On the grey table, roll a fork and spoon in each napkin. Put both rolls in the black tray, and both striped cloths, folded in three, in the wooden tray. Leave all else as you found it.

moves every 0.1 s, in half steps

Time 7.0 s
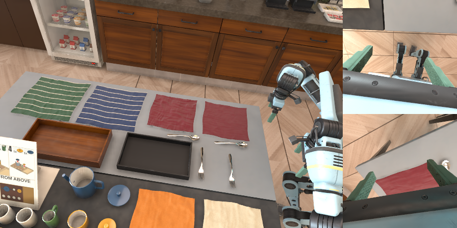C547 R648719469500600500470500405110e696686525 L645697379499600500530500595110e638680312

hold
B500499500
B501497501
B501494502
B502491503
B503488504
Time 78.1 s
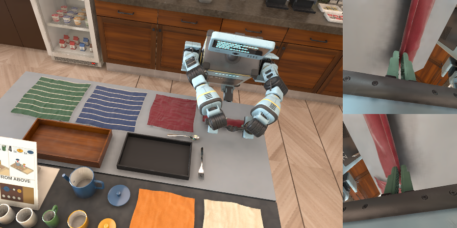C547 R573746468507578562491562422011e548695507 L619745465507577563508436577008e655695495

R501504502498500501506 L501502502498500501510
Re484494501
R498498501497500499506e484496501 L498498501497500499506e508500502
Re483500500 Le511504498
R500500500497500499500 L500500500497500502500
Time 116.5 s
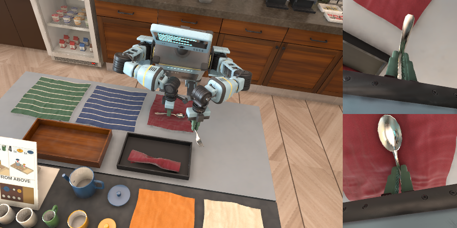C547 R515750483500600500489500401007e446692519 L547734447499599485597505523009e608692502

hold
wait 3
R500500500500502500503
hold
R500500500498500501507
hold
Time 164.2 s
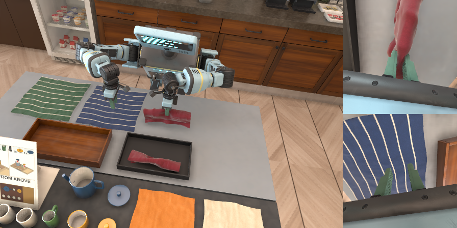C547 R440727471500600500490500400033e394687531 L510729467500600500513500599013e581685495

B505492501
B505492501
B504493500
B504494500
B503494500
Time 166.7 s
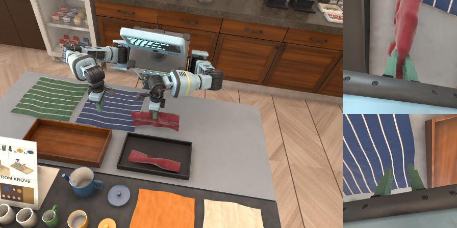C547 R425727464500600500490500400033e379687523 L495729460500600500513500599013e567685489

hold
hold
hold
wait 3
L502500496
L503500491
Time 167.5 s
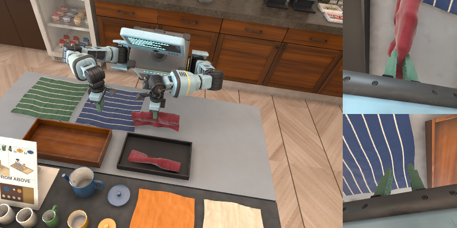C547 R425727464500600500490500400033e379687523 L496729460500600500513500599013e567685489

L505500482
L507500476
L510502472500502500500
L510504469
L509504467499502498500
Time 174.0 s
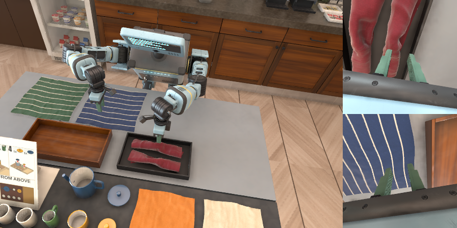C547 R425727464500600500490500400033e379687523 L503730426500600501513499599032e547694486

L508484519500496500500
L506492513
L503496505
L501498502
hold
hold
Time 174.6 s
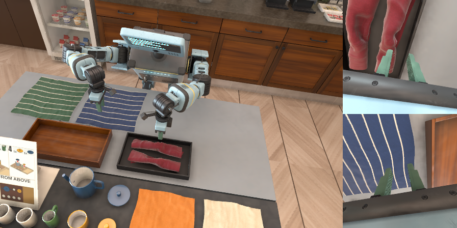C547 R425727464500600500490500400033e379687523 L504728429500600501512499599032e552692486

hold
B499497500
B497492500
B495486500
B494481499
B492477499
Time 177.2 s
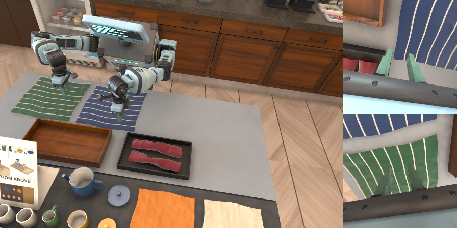C547 R374727488500600500489500401033e328687549 L452728452500600501513499599032e501692509

R505502494 L502502499
R511502488 L503504501
R518506480 L506506501
R525508473 L506508501
R531512467 L507510503500498500500
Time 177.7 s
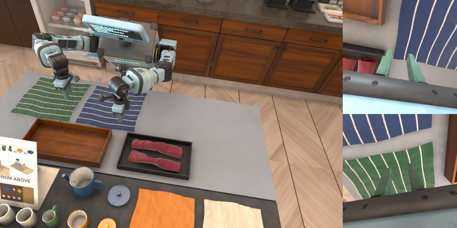C547 R378728483500600500489500401033e332687545 L453729452500600501513500599032e502693509

R535516462 L507514503
R535518462 L510514500
R534518465 L508516502
R532518466 L507516503
R532520466 L508518502499498498500
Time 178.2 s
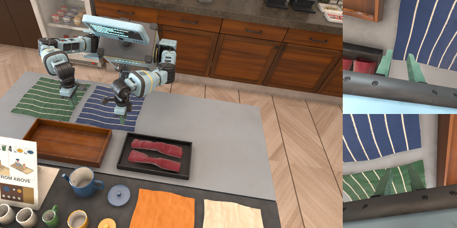C547 R388733473500600500489501401033e342689536 L455733453500600500512500599032e507695508

R533524467 L509518503
R532524469 L509520503
R530526470498502501500 L508522502
R530528470 L507524503
R530528472500500500500 L507522503
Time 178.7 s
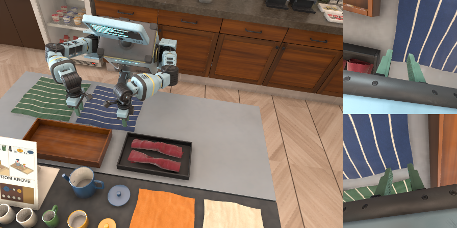C547 R396740465500600500488500401033e353693529 L458739454501600500511500599032e511697507

R526526478 L507520503
R518520483 L506516501
R510514490 L503510501
hold
hold
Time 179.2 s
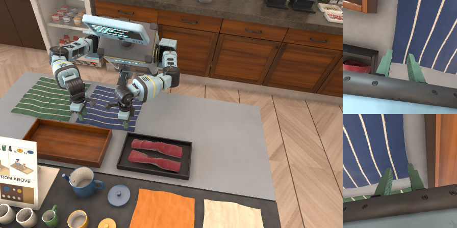C547 R400744462500600500489500401033e359696526 L458742454501600500511500599032e513699507

L500500500
R499500498
hold
hold
R500502500 L500502500
R500506500 L500506500
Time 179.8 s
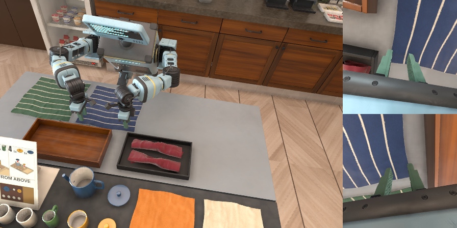C547 R400745461500600500489500401033e359696526 L458743454500600500511500599032e513699507

R500510500 L500510500
R500514500 L500514500
R501518502 L501518502e504502499
R501520502 L501520502501500502500
R500518500 L500516500
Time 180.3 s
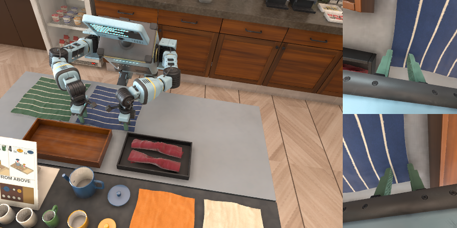C547 R400749462500600500489500401033e358698526 L459747454500600500511500599032e514700507

R499516498 L500516500
R500510500 L500512500
R500506500 L500508500
hold
R500502500
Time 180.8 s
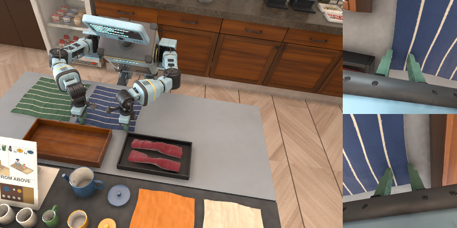C547 R400751462500600500489500401033e357699526 L459749454500600500511500599032e515702506

hold
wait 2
R502502499 L502502499498500501500
R502504499 L502504499
R502506499 L500506500
R500506500 L500508500
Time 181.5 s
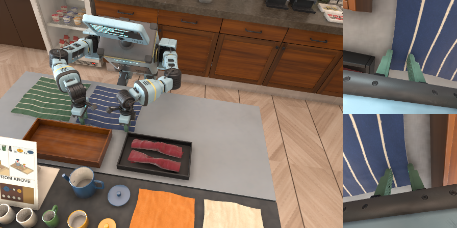C547 R400752461500600500489500401033e358699526 L459750454499600499511501599032e516702506

R500508500499500498497
L500508500
L500510500
R500508500501500502496 L500510500502500499494
R499506503 L501508502
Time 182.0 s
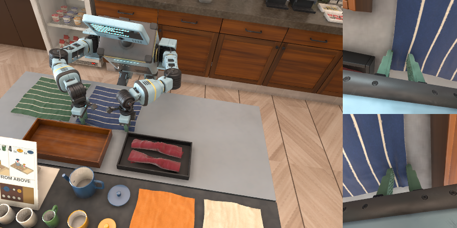C547 R400752462500600500489500401026e357700526 L459750454499600499511501599026e516702506

R499506503500500500494 L501508504502500499490
R501508504 L502508506
R501506504500500500494 L502508506502500499494
R499506506 L502508506
R499506506502500499494 L502508506502500499494
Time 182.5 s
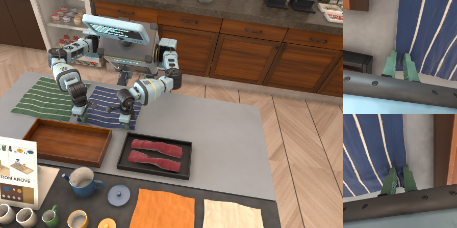C547 R401752463500600499489499401011e356699526 L459750455500600499511501599011e517702506

R499506506 L500508507
R499508506500500500497 L502508506500500500497
R499508506 L502508506
R499506506 L502508506502500499495
R499506506 L502508506
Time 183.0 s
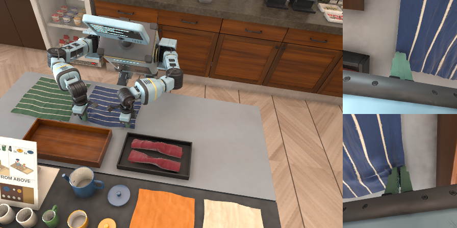C547 R401752464501600499489499401005e354699527 L459750457500600499511501599000e518702507

R499508506503500501495 L501508504
R499508506 L502508503
hold
R498506501
hold
hold
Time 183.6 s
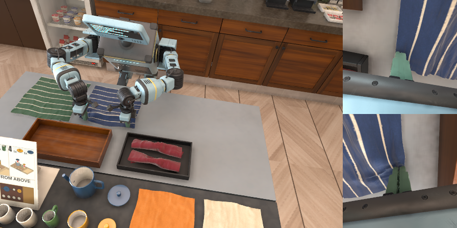C547 R401752465501600499489500401002e354699527 L459750457500600499511501599000e519702507

R498504501 L500504500
R497500499501502502510 L500500500502500499510
R497496499501502502505 L502496499502500499507
R498494501500500500504 L502494499502500499508
R501492502500500500500 L498492501
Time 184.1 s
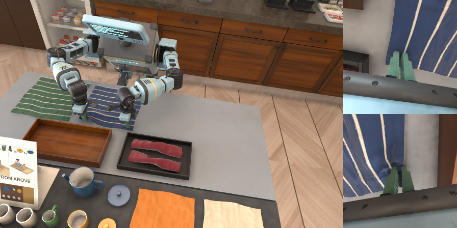C547 R401751465500600500489500401010e354699527 L459749457500600500511500599006e518702507

R500492500501500502514 L499492503500500500516
R498492501 L499494503
R501494504500500500514 L501496504500500500516
R500496507 L500496507
R500496510500500500511 L501496509500500500513
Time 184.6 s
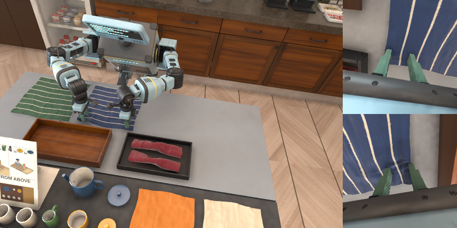C547 R401749466500600500489500401043e354698527 L459747459500600500511500599043e519701507

R500496510 L500496510
R500498510500502500504 L500498510503500501504
R500500507 L500500507
R501500504 L501500504500500500500
hold
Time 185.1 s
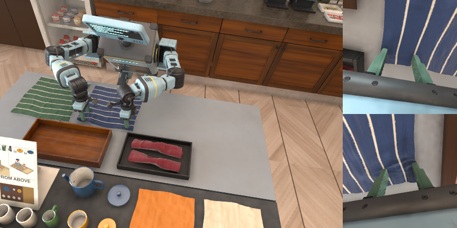C547 R401749468500600500488500401052e352697528 L459747461500600501511499599052e520701507

hold
hold
R500502500 L500502500
R500504500 L499504498
R499506498500498500500 L498506497
R498506497 L497506495
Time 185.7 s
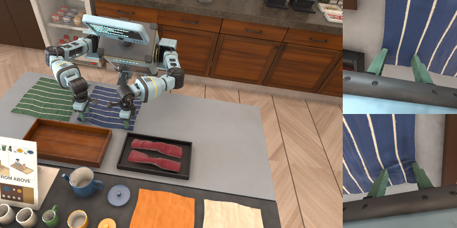C547 R401750468500600500489500401052e352697528 L459747460500600501511499599052e520701507

R499506496 L495506493
R501506497 L497508492
R501506497 L497508492
R498506497 L495506493498500501500
R499504498 L497504495
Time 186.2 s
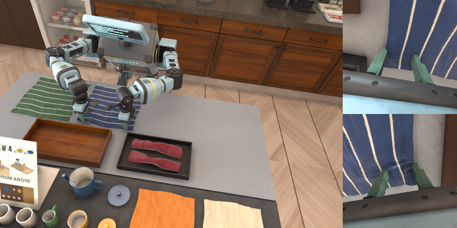C547 R400751467500600500489500401052e353698528 L458749458500600500511500599052e518702507

R499502498
hold
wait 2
R500502500 L500502500
R502504499499500498500 L500504500499500498500
R500506500 L500506500
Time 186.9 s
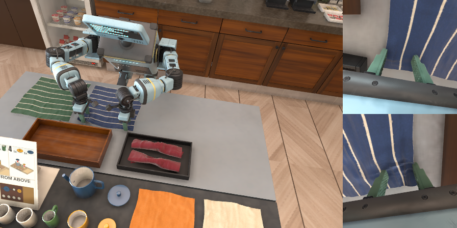C547 R400752467500600500489500401052e352699528 L458750458500600499511501599052e518702507

R500506500 L500508500
R500508500 L500510500
hold
R500510500
hold
R500508500502500499495 L500510500502500499494
hold
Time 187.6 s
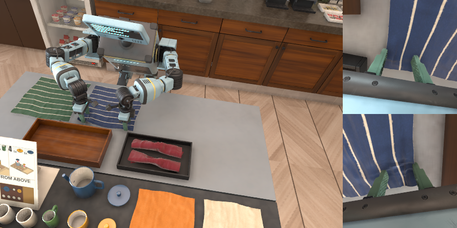C547 R400752467501600500489500401050e352699528 L458750458500600499511501599047e518703507

hold
hold
R500510500500500500496 L500510500502500499496
hold
R499508498
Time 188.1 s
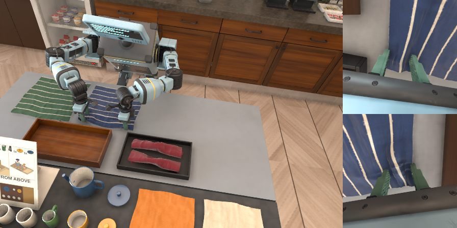C547 R400752467501600500489500401043e352699528 L458750458501600499511501599043e517703506

hold
R500508500501500502495 L500510500503500501495
hold
L502508499
hold
R499510498500500500496 L500510500502500499496
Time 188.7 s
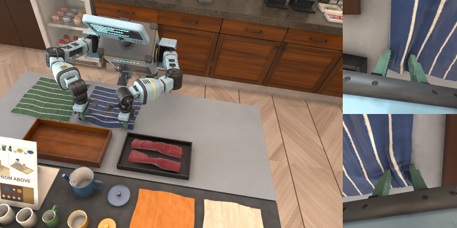C547 R400752467500600500489500401038e352699528 L458750458500600500511500599038e518703506

hold
hold
R500508500
R500508500502500499495 L500510500502500499495
hold
R499510498
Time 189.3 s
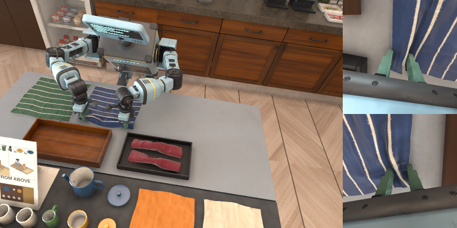C547 R401752467501600500489500401030e352699528 L458750458500600499511501599030e517703506

hold
R499510498500500500495 L500510500502500499495
hold
R500508500
hold
R500508500501500502496 L500512500502500499496
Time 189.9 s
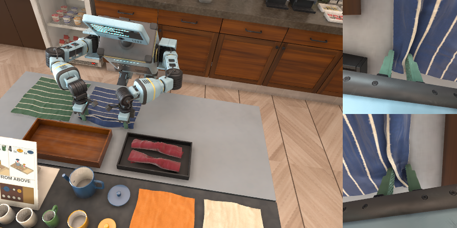C547 R401752467501600500489500401025e352699528 L458750458500600499511501599025e517703506

L500510500
R499510498
hold
R500508500502500499495 L500510500502500499495
hold
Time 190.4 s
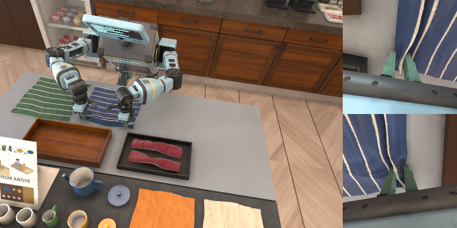C547 R401752467501600500489500401017e352699528 L457750458501600499511501599017e517703506

hold
R499510498
R499510498500500500495 L501510502501500502495
hold
R498508501 L502510499502500499500
hold
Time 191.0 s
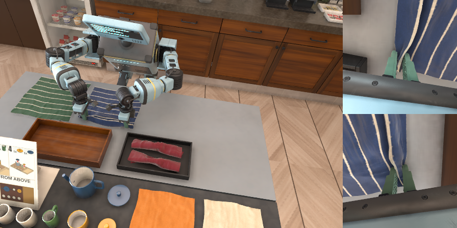C547 R401752467501600499489499401012e352699528 L457750458500600499511501599013e518703506

R498510501501500502497 L502512499502500499496
R500510500501500502497
L500510500
hold
R499508498502500499496 L502510499502500499497
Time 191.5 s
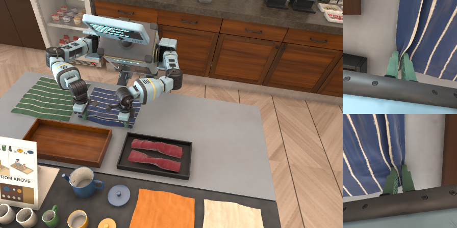C547 R401752467501600499489499401006e352699528 L457750458500600499511501599004e517703506

hold
R498510501 L502510499500500500504
hold
L502510499502500499495
R499508498501500502490
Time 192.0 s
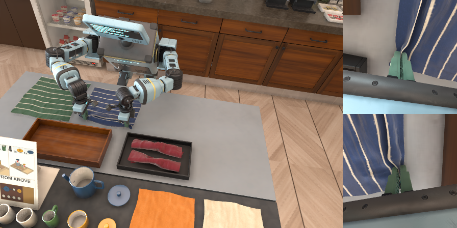C547 R401752467501600499489499401003e352699528 L457750458500600500511500599003e518703506

L502512499
R498510501
L502510499
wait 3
R497508499
hold
hold
R500502500 L502504499499500498500
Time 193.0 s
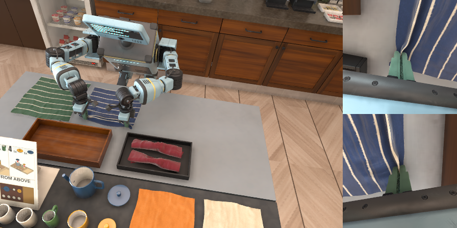C547 R401752467501600499489499401003e352699528 L457750458500600500511500599003e517703506

R498496501498500501500 L502498499497500499500
R499490503494500502500 L501490502494500499500
R501482504492500503500 L502482506491500501500
R499478506489500502500 L503478508489500502500
R498478508487500502500 L503478508488500501500
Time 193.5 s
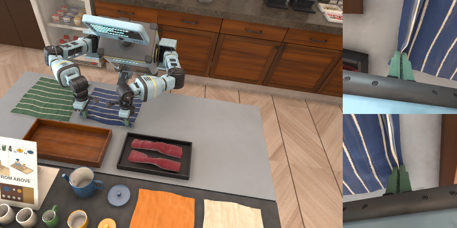C547 R401748468499600494489494401003e350697530 L458746459499600493511507599003e521701507

R501478512487500502500 L502480511487500499500
R500478514487500502500 L503480515486500500500
R502482518485500503500 L504480517485500503500
R501486519485500503500 L504484519485500503500
R502490521485500503500 L505490521484500501500
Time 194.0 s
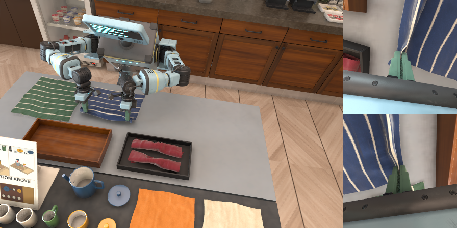C547 R401743472497598480489480403003e344692534 L459741463498598479511521597003e528697510

R500492522484500501500 L503492522484500501500
R501494523484500501500 L506494523484500501500e524488510
R501496523484500501500 L504496524484500501500e522486511
R501500523483500504500e479506512 L504498524484500501500
R501500523483500504500e481512508 L504502524484500501500
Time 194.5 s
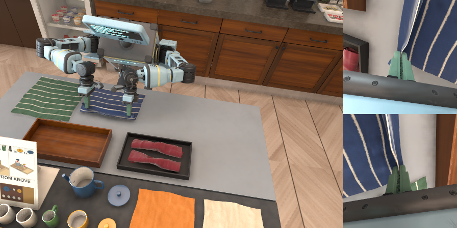C547 R402742479496593464490464407003e338692538 L459740470496593464511536593003e535695513

R501502523484500501500 L506502523484500501500
R503508525484500501500 L505506525484500501500
R501510523484500501500 L504510524484500501500
R500512522485500503500e486514505 L505512521484500501500
R500514522485502503500e487526499 L505512521484500501500
